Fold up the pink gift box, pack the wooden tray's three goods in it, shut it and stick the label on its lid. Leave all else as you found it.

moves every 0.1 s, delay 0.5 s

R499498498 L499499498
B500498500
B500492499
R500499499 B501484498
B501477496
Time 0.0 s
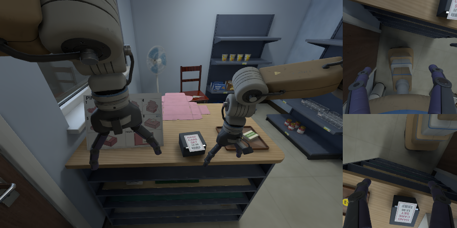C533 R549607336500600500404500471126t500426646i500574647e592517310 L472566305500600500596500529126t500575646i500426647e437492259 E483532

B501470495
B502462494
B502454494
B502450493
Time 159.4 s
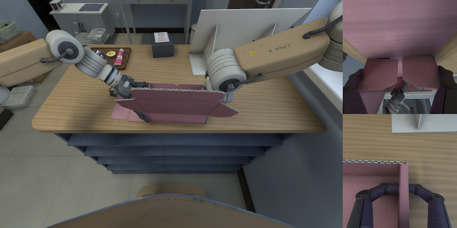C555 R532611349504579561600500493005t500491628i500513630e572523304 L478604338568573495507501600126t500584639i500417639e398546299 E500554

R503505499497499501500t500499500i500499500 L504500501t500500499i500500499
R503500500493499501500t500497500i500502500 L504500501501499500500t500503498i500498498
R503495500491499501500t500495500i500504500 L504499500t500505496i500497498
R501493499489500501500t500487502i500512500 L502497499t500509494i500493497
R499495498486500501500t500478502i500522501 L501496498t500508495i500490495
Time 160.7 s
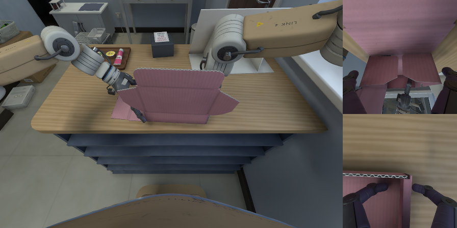C555 R531610347501596527600500494048t500468630i500532631e573521302 L477601338568573496506500600126t500596631i500404633e396545297 E500554

R498501498499500500500 L499497498
R498504498
R499505498
R500505498
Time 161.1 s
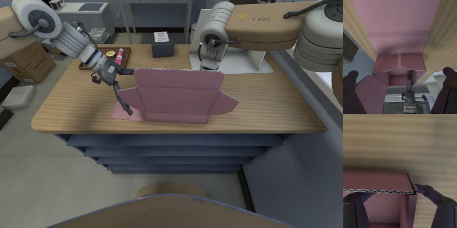C555 R530610347499600502600501494048t500467630i500532631e562523302 L466591340559581496506500600126t500596631i500404633e395535297 E500554

R501504498
R502503498500500501500i500499500
hold
Rt500499502
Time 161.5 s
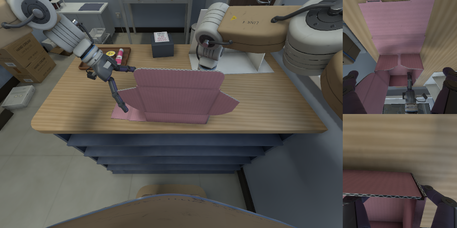C555 R529611347499600500600501494048t500467630i500532631e558525302 L465589340557582496507501600126t500596631i500404633e395532297 E500554

hold
Rt500499502 Lt500499501i500501501
Lt500493505i500506505
Lt500486511i500514510
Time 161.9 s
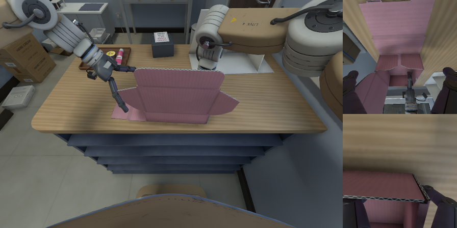C555 R528612347498600500600502495048t500468629i500533630e558525303 L465589340557582496507501600126t500596631i500404633e396532297 E500554

Rt500498503i500498501 Lt500481513i500519512
Lt500484510i500517510
hold
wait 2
L501499499501501501500t500499500i500502500e503494500
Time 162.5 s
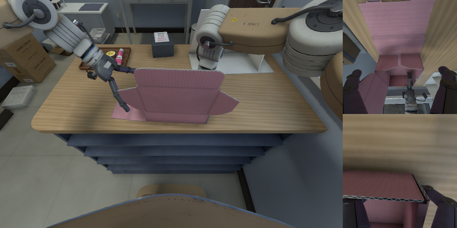C555 R528612347497600500600503495048t500468629i500533630e559525303 L465589340557582496507501600126t500587638i500412639e396532297 E500554

L498497499505508504500t500488500i500512500e506483501
Ri500498500 L495496499509516507500i500512500
L494495499511520509500t500489500i500512500
L493495498511520509500t500493500i500511500
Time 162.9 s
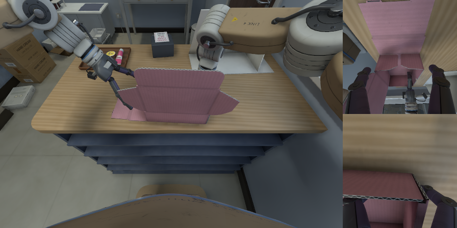C555 R528612347497600500600503495048t500468630i500532631e559525303 L465589340557582496507501600126t500574646i500425646e396532297 E500554

Rt500498503 L493495498511520510500t500494500i500511500e511476500
L493496498512520510500t500495500i500511500e511476499
L493495498512520509500t500494500i500511500
Rt500498502 L493496498511520509500t500493500i500512496
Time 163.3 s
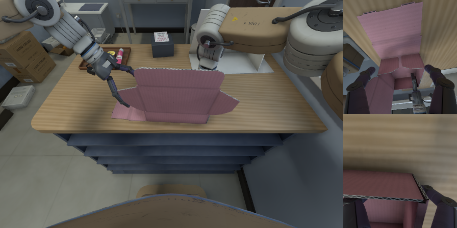C555 R528612347497600500600503495048t500468630i500532631e559525303 L463589340551586495522493597110t500563646i500437647e397526298 E500554

Rt500499502 L493497498511521509500t500492500i500512492
L493498498511521509500t500492500i500513485
Ri500499499 L492500498510521508500t500492497i500511487
L491502498509521508500t500492494i500510491
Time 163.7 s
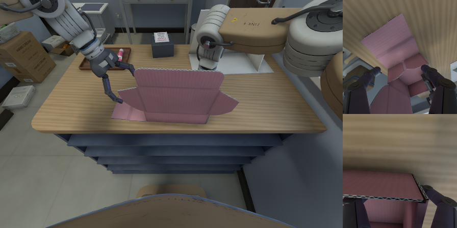C555 R528612348497600500600503495048t500468630i500532631e559526303 L459588340537593497551482584091t500556646i500449647e401517298 E500554

Rt500500502 L489508499508522507500t500492491i500503497
L488516499506524506500t500490488i500504499
Ri500498500 L487524499503524505500t500489489
L485530499500524504500t500491493
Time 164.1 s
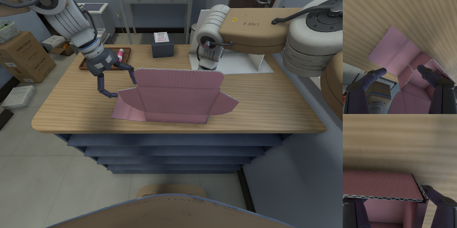C555 R528612348497600500600503495048t500468630i500532631e559526303 L456587340525597503577478560065t500547646i500466636e403512297 E500554

L485532500499524503500t500495499
L485530500500523503500t500501504i500509497
Rt500500503 L491518499500515502500t500506503i500501500
Lt500500498
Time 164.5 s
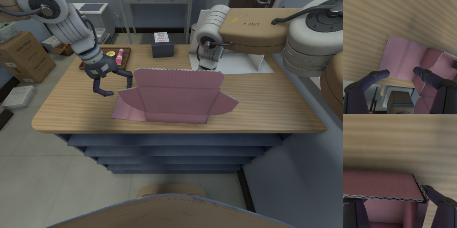C555 R528612348497600500600503495048t500468630i500533630e559526303 L450593340518598506594481528046t500535635i500472631e403511296 E500554

hold
Rt500500502 L501499499
Ri500497500 Lt500497498
L501503500t500497499i500499500
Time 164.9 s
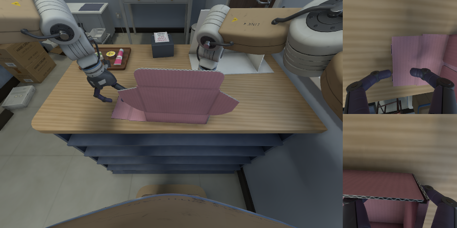C555 R528612347497600500600503495048t500468630i500533631e559526303 L444606340514599499599486496037t500530633i500477629e404516298 E500554

Ri500497499 L502508501t500498500
L502510501
L501510500
Ri500497499 L501506499
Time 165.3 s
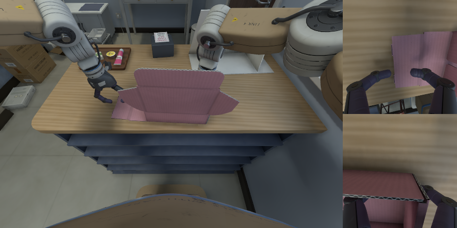C555 R528612348497600500600503495047t500469630i500533631e559526303 L443607340514599499599486494038t500529630i500475630e404517299 E500554

L502503499
Ri500496499 L504501499
L506500498
L510500498i500500501
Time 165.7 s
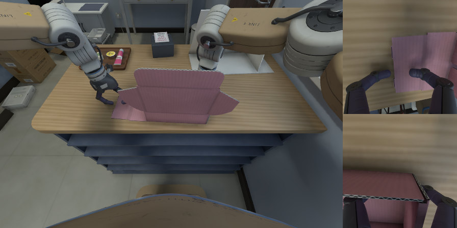C555 R528612347497600500600503495047t500469630i500533631e559526303 L444611341514599499599486494036t500527630i500474630e405520300 E500554

L511499498
L508496498i500500502
L506493498
L505490498
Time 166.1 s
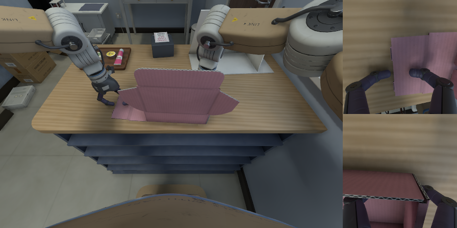C555 R528612348497600500600503495047t500469630i500533631e559526303 L444612341514599499599486494036t500527630i500474630e406520300 E500554

L505487499i500505499
L507482499i500507499
Rt500501502 L510478498i500508498
L515477498500501498500i500509497
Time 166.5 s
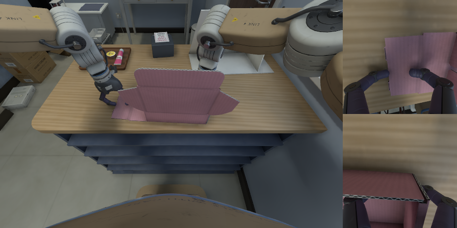C555 R528612348497600500600503495047t500469630i500533631e559526303 L447611341513599499599487494040t500527630i500470631e408520301 E500554

Rt500500502i500495499 L519479498500501496500i500511496
L522482498500500495500i500513496
L522484498500500494500i500514495
Ri500493499 L514484498500501493500i500514496
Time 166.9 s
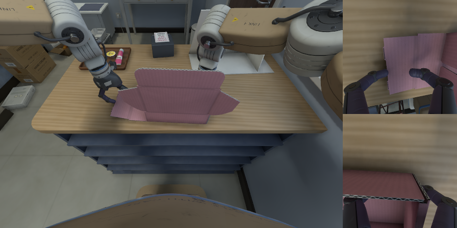C555 R528612348497600500600503495047t500469630i500533631e559526303 L448606341513599499599487495042t500527630i500468633e408517300 E500554

R500503497500500499500t500498502 L500488499499501493500i500511498
L480499500499500492500i500500501
Ri500493499 L468513500500500492500i500495502
L470525500500500494500i500493503
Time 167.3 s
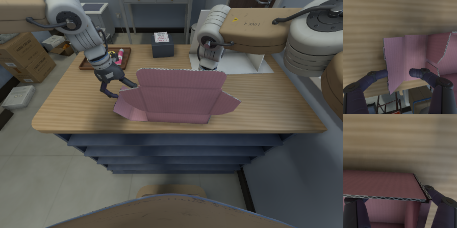C555 R529612348497600500600503494047t500470630i500534631e559526303 L455598340518598499598482495041t500527630i500469631e409513299 E500554

L478530500500500495500
L490527500500500497500i500497501
L499520499
L503509499
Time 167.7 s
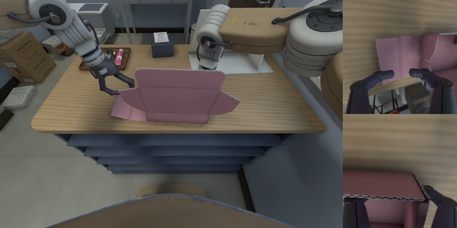C555 R528612348497600500600503494047t500469630i500533631e558525303 L452596340528596498596472494030t500527630i500480629e403513297 E500554

L502502499
Ri500493498
hold
L503498498
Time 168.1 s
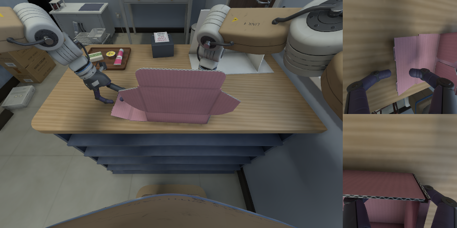C555 R529612348497600500600503494047t500469630i500533631e559525303 L444608341534594498594466494036t500527630i500475631e395522296 E500554

L514498498
L527497497
Ri500492498 L532492497
L530486497
L525479497
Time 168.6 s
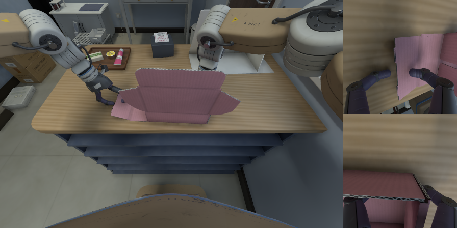C555 R529612348497600500600503494047t500469630i500533631e559525303 L445609341534594498594466494036t500527630i500474631e395523296 E500554

Rt500499502 L521473498
L520472498i500502499
L522473498
L524475497i500504499
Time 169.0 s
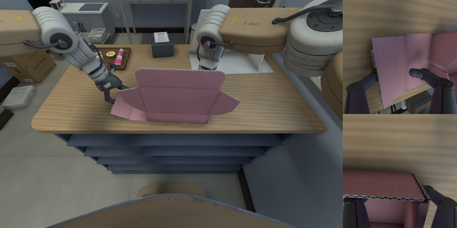C555 R528612348497600500600503494047t500469630i500532631e559525303 L456607340534594498594466494037t500527630i500473631e401522299 E500554

L527478497i500504499
L529482497
L532486497i500504499
L533492497500500501500
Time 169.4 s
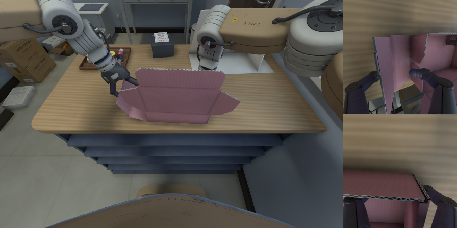C555 R529612348497600500600503494047t500469630i500532631e559525303 L464597340534594498594466494039t500527630i500472631e405518299 E500554

L533498497500500503500
L532505497500500503500
L527507497501500503500
L511491498
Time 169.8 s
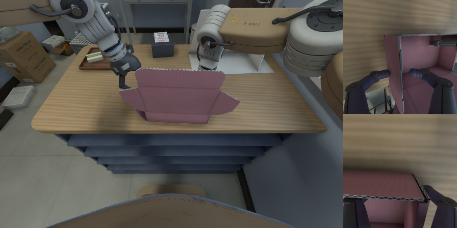C555 R528612348497600500600503494047t500469630i500532631e559525303 L475589339534594498594466494037t500527630i500473631e413513300 E500554

L491472499
L475465500
L467469500i500500501
Rt500500502 L462480501
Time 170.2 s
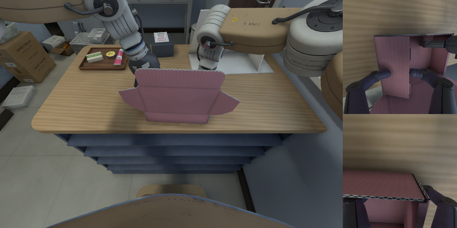C555 R528612348497600500600503494047t500469630i500532631e559525303 L489589338530595498595470494036t500527630i500475630e426512301 E500554

Ri500493498 L458490501i500499501
L456500501499500500500
L455506502499500499500i500498500
Rt500501502 L456512501500500498500
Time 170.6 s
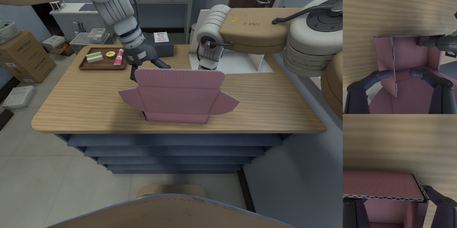C555 R528612348497600500600503494047t500468630i500532631e558525303 L484579338529596499595471494035t500527630i500476630e426507299 E500554

L458516501500500498500i500499500
L460520501500500498500
Ri500493498 L465520500500500498500
L478513499
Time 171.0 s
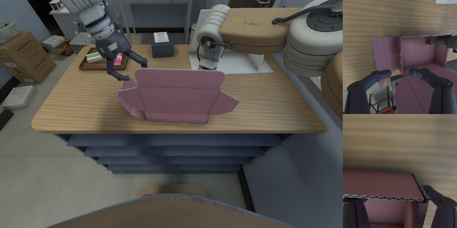C555 R528612348497600500600503494047t500469630i500532631e559525303 L466576339530595498595470494035t500527630i500475631e413504296 E500554

Ri500493498
L500499499
hold
L501499501
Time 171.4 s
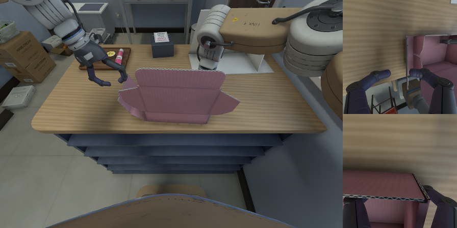C555 R528612348497600500600503494047t500469630i500532631e559525303 L448584341534594498594466494036t500527630i500474631e400508294 E500554

L502504512500500499500
L503510524500500497500
L505514528500500496500
L507516525500500495500
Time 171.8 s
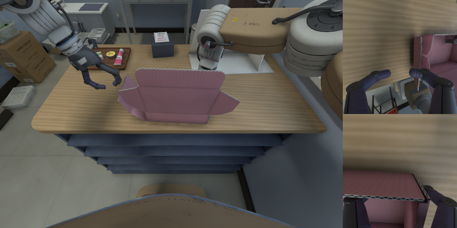C555 R528612348497600500600503494047t500469630i500532631e559525303 L444586341534594498594466494036t500527630i500474631e395510292 E500554

L515517514500500494500
L523516504500500494500
L529506498500499496500
L532495496501499497500
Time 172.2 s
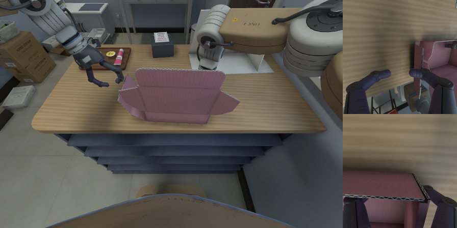C555 R528612348497600500600503494047t500469630i500532631e559526303 L445589348537593497593463494036t500527630i500474631e400512295 E500554

L534492496
L535496496500500500500
L535500497500500503500
L536503497500500505500
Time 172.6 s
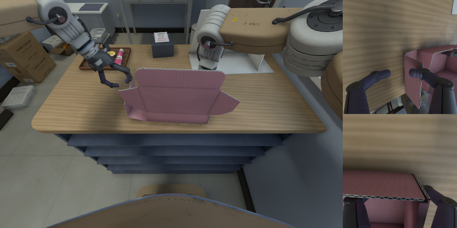C555 R529612348497600500600503494047t500469630i500532631e559525303 L452595353545589496589455494036t500527630i500474631e407519300 E500554

L535506496501500507500
L532509496501500507500
Ri500492498 L520506497
Lt500499500
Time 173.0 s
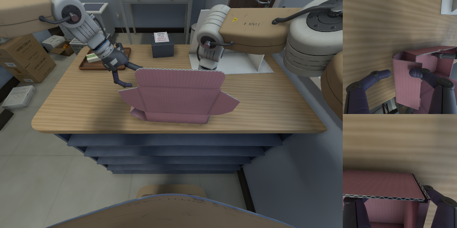C555 R528612348497600500600503494047t500469630i500532631e559526303 L467594352546589497589454494037t500527630i500474631e411520302 E500554

hold
L499500498
Lt500498500
L499501498500500501500t500494500
